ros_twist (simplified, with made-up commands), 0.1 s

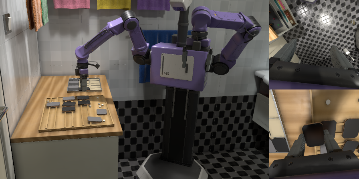R 349 -513 72, 1 1 -100, 73 68 1, 52. L 486 172 317, 0 0 -100, 0 100 0, 94. Base. Camera 1651 367 597, -87 -36 -33, -39 92 3

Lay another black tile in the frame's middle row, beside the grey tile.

right_twist: {linear: {x: -0.198, y: -0.124, z: -0.003}, angular: {x: -0.01, y: 0.06, z: -0.05}}
right_gripper: {position: 0.044}
left_twist: {linear: {x: 0.000, y: 0.000, z: 0.000}, angular: {x: 0.00, y: 0.00, z: 0.00}}
left_gripper: {position: 0.094}
cmd_vel: {linear: {x: 0.000, y: 0.000}, angular: {z: 0.00}}
